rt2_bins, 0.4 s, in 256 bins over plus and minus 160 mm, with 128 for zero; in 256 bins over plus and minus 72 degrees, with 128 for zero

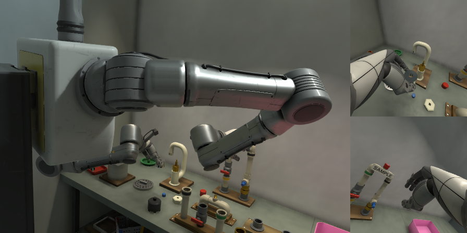R 635 -171 291, 64 -7 -77, 76 -9 64, 37, tips 14 24 134, 26 77 136, 7 77 135, -11 44 71. L 492 137 164, 54 -30 -79, -49 -87 0, 21, tips 14 -24 134, 16 -74 135, 7 -47 70, -11 -45 62. Base. Camera -203 -706 633, 65 72 -23, 75 -65 9

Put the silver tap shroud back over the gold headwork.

0 128 128 128 128 128 128 164 128 128 128 128 128 128 128 128 128 128 128 128 193 139 137 128 128 128 241 128 128 128 128 128 128 128 127 126 127 126 127 128 128 128
